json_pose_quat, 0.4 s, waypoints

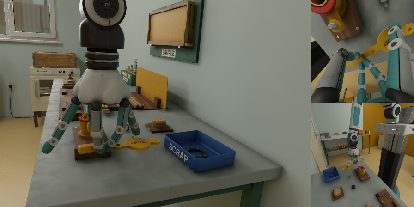R 484 -39 63, 0 0 -100, 14 -99 0, 8, tips 0 -21 145, 95 -31 143, 5 6 146, -6 5 147, -95 -31 143. Base. Camera 371 -467 257, 45 86 -24, 89 -45 6
{"arm": {"position": [0.484, -0.039, 0.063], "rotation": [0.001, 0.997, 0.072, 0.002], "gripper": 0.008, "thumb": [0.000, -0.021, 0.145], "index": [0.095, -0.031, 0.143], "middle": [0.005, 0.006, 0.146], "ring": [-0.006, 0.005, 0.147], "little": [-0.095, -0.031, 0.143]}, "base": [0.000, 0.000, 0.000]}

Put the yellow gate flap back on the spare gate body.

{"arm": {"position": [0.483, -0.030, 0.114], "rotation": [-0.002, 0.992, 0.124, -0.002], "gripper": 0.000, "thumb": [0.000, -0.002, 0.134], "index": [0.093, -0.030, 0.144], "middle": [-0.008, -0.010, 0.132], "ring": [0.006, -0.009, 0.134], "little": [-0.099, -0.032, 0.140]}}
